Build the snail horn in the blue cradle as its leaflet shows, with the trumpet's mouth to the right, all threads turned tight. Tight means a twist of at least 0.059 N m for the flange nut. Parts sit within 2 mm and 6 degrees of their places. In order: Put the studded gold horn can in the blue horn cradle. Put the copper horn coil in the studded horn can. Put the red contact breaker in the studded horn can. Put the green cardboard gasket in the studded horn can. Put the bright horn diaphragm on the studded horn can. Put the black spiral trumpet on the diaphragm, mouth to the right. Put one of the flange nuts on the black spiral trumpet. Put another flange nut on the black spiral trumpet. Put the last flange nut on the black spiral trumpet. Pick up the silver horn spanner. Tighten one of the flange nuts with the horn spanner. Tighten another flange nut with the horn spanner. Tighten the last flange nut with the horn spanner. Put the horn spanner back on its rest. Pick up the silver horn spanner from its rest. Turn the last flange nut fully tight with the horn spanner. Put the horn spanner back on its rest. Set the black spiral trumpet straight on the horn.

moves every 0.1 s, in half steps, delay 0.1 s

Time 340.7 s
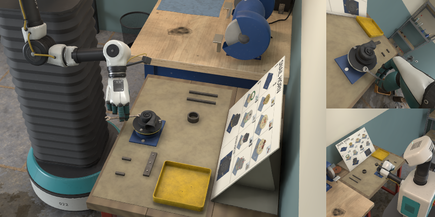C541 R464739518496600498496498400003t515536624i523554626m506554625r490543556l478542551e395705573

R514496545500588500500
R513496531499562502500
hold
hold
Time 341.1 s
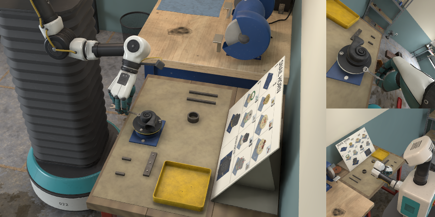C541 R466739524496600500452498412003t514536624i523554626m506554625r490543556l478542551e407703577

R501496503
hold
R502496501501496498500
R500496496501486498500
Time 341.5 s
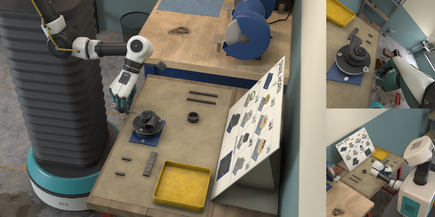C541 R466739525495600500449497414003t514536624i523554626m506555625r490543556l478542551e408702578

R493496495501480498500
R484494498
R476492490500474500500
R471492465500434500500
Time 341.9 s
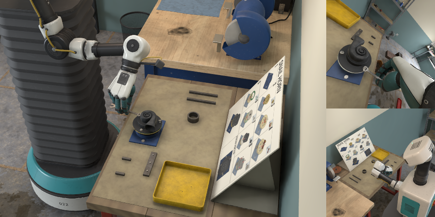C541 R464738524496600500458498409003t515536624i523554626m506554625r490543556l478542551e402704577

R480492438500394500500
R496494425498374499500
R515494431498378499500
R527494448498396499500
